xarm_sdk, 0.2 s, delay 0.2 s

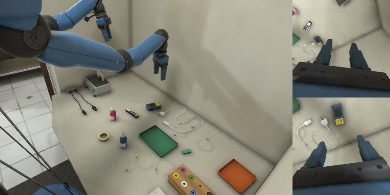R 722 -318 237, 5 -4 -100, 65 76 0, 76. L 747 51 384, 10 -22 -97, 94 35 2, 44. Base. Camera -172 -640 721, 75 34 -57, 43 -90 4
right.set_servo_cartesian([722.5, -318.0, 237.0, 179.9, 3.5, 139.6])
right.set_gripper_position(687)
left.set_servo_cartesian([747.0, 51.3, 383.6, 178.7, 13.8, 110.0])
left.set_gripper_position(396)
base.move(0.0, 0.0, 0.0)

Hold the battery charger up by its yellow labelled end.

right.set_servo_cartesian([722.7, -318.1, 199.7, 179.9, 3.5, 139.6])
left.set_servo_cartesian([746.7, 51.3, 346.5, 178.7, 13.8, 110.0])
base.move(-0.1, -0.1, 0.0)
